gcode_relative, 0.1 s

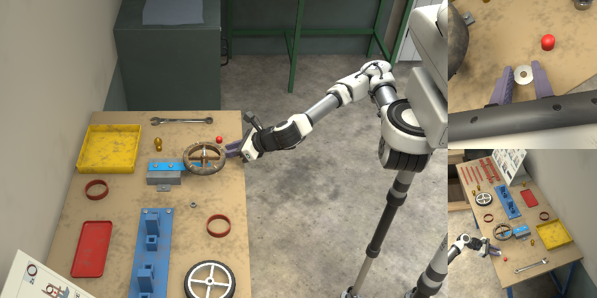R 668 -226 16, 75 -32 -58, -39 -92 0, 28. Base. Camera 698 799 1013, -1 -72 -69, -100 2 0

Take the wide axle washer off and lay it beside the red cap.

G91 G1 X0.4 Y0.1 Z0.2 A-0.1 B0.3 C0.0 S44.9
